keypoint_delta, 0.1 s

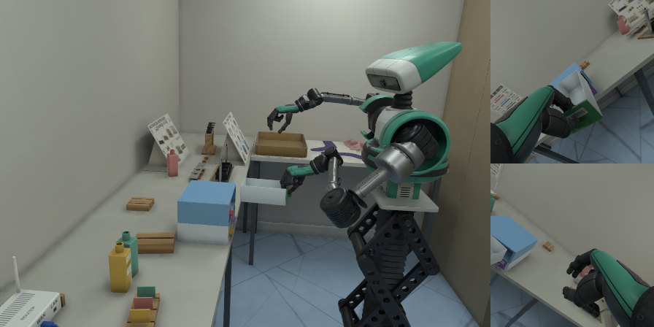R 152 354 1729, -34 94 1, -94 -34 0, 26, tips 15 27 124, 23 67 125, 7 67 125, -10 40 66, -22 39 59. L 189 539 1447, -32 95 4, 94 32 -15, 0, tips 15 -38 124, 24 -51 125, 6 -52 125, -11 -43 56, -22 -42 51. Base. Camera 719, 1 29 96, 100 -4 0

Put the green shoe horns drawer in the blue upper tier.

R500500499t500500500i500500500m500500500r500500499l500500500 L496531506495499502495498502t504481492i497510496m499509495r500500500l500500500 B500500500
